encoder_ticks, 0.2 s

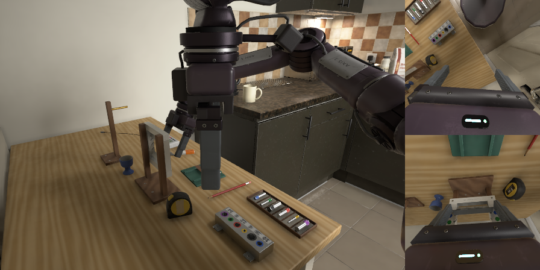R joints -38 122 13 70 -35 47 75, 584 -514 935, 39 31 -87, -63 78 0, 99. L joints 150 -11 -118 71 -77 68 164, 436 -83 1129, 0 0 -100, 0 100 0, 110. Torso joints 626. Camera 431 204 1275, 5 -92 -38, -100 -5 -2
1611,3437,2196,2848,1655,2579,2902,99,3752,1923,705,2855,1174,2819,3917,110,626

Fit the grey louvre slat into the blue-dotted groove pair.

1602,3439,2201,2844,1659,2579,2906,95,3752,1923,705,2855,1174,2819,3917,110,626
